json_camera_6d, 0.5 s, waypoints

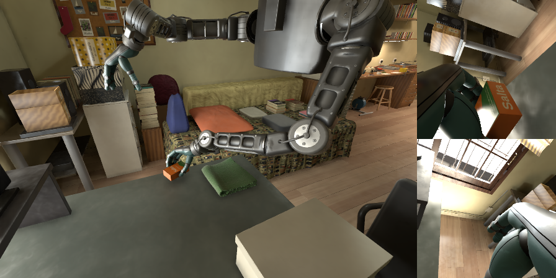R -293 -178 641, 2 88 47, -98 -7 17, 96, tips 15 -12 123, 20 106 124, 4 94 125, -13 101 122. L -143 137 838, -46 88 10, 66 42 -63, 53, tips 14 -10 124, 21 -78 125, 4 -79 125, -13 -79 121. Base. Camera 563, -2 -88 -47
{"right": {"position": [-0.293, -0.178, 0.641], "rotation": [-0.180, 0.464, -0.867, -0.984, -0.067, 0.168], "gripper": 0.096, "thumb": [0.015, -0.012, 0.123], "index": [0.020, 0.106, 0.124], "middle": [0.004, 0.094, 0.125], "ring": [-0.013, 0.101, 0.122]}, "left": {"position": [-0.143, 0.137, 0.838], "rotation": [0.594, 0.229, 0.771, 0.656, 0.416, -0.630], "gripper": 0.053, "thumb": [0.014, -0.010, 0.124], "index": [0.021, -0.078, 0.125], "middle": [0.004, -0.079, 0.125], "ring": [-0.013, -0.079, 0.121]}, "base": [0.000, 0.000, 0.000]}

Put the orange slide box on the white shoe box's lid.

{"right": {"position": [-0.293, -0.177, 0.641], "rotation": [-0.180, 0.464, -0.867, -0.984, -0.068, 0.168], "gripper": 0.072, "thumb": [0.015, -0.012, 0.123], "index": [0.015, 0.106, 0.124], "middle": [0.006, 0.042, 0.077], "ring": [-0.010, 0.040, 0.068]}, "left": {"position": [-0.143, 0.137, 0.838], "rotation": [0.600, 0.232, 0.766, 0.649, 0.419, -0.635], "gripper": 0.039, "thumb": [0.014, -0.029, 0.122], "index": [0.021, -0.068, 0.124], "middle": [0.004, -0.073, 0.124], "ring": [-0.012, -0.077, 0.122]}, "base": [0.000, 0.000, 0.000]}
